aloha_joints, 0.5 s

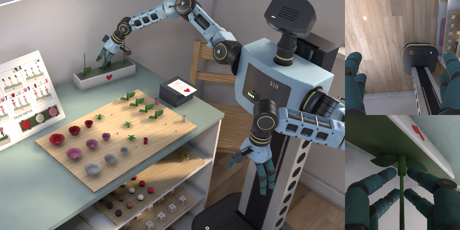R joints 20 112 -68 69 -44 29 86, 285 -805 902, 34 -37 -87, 75 66 1, 14, tips 19 -16 131, 19 14 132, -19 10 131, -19 -10 131. L joints 125 53 -105 103 -67 98 -42, 447 233 1087, 0 0 -100, 0 -100 0, 112, tips 19 66 131, 19 -66 131, -19 -66 131, -19 66 131. Torso joints 666. Base. Camera 1291 760 2012, -55 -57 -61, -76 64 8
[2.174, 0.933, -1.836, 1.794, -1.177, 1.715, -0.729, 1.00, 0.019, 0.066, 0.131, 0.019, -0.066, 0.131, -0.019, -0.066, 0.131, -0.019, 0.066, 0.131, 0.344, 1.959, -1.195, 1.196, -0.776, 0.514, 1.501, 0.12, 0.019, -0.016, 0.131, 0.019, 0.014, 0.132, -0.019, 0.010, 0.131, -0.019, -0.010, 0.131, 0.666, 0.000, 0.000, 0.000]

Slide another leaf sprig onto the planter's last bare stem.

[2.174, 0.934, -1.836, 1.794, -1.177, 1.715, -0.729, 1.00, 0.019, 0.066, 0.131, 0.019, -0.066, 0.131, -0.019, -0.066, 0.131, -0.019, 0.066, 0.131, 0.347, 1.968, -1.194, 1.200, -0.774, 0.519, 1.500, 0.22, 0.019, -0.020, 0.130, 0.019, 0.021, 0.131, -0.019, 0.019, 0.131, -0.019, -0.019, 0.131, 0.666, 0.000, 0.000, 0.000]
